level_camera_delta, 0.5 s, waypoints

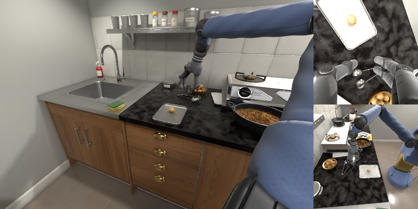R 194 299 852, -21 97 12, -52 -22 83, 45, tips 0 -34 177, 15 33 178, -15 33 178. Base. Head -43 26. Camera 421, 0 44 90, 100 0 0

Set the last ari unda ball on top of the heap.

R412512394519464473501t500500500i500500500m500501500 E501501
